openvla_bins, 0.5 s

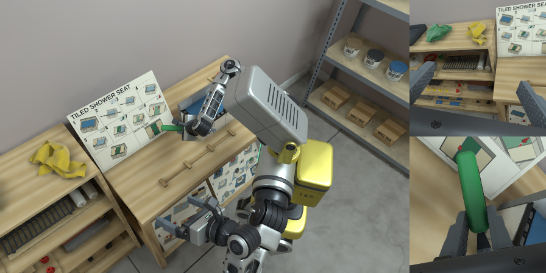R -112 -37 1384, -48 0 88, 5 -100 3, 25. L -74 197 807, -78 -19 59, 62 -30 73, 110. Base. Camera 1196, 0 -60 -80

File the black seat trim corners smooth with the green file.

152 129 127 128 127 128 0 128 128 128 128 128 128 255 128 128 128
